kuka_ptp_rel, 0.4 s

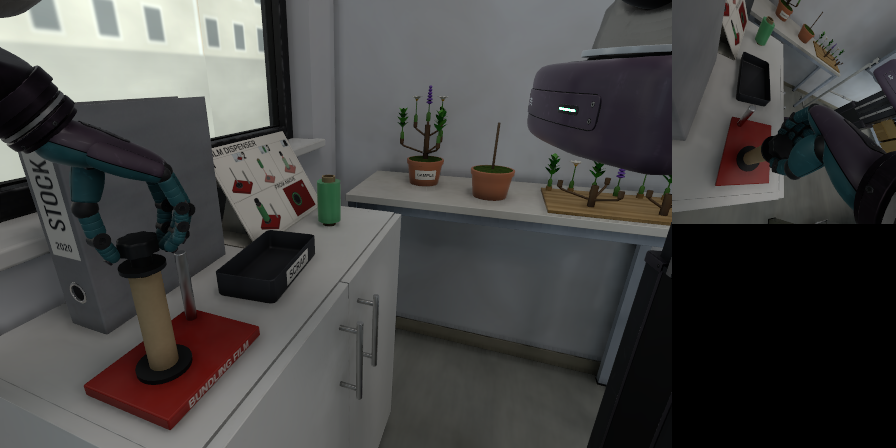R joints -15 70 19 56 145 -92 -19, 573 148 183, 0 0 -100, -54 -84 0, 36, tips 15 19 125, 22 71 126, 4 70 125, -13 69 122, -28 73 110. Torso joints 847. Base. Camera 293 467 344, 19 -91 -36, -98 -19 -1

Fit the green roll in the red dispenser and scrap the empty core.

PTP_REL {A1 -1.17, A2 -7.25, A3 -0.35, A4 16.09, A5 -14.82, A6 15.28, A7 -15.69}
GRIP(19.2)
SET_thumb({thumb_x 3.2, thumb_y 27.6, thumb_z -10.4})
SET_index({index_x -0.8, index_y -8.6, index_z -4.1})
SET_middle({middle_x -0.1, middle_y 1.2, middle_z -1.8})
SET_ring({ring_x 0.0, ring_y 4.1, ring_z 0.1})
SET_little({little_x -0.1, little_y 2.0, little_z -0.5})
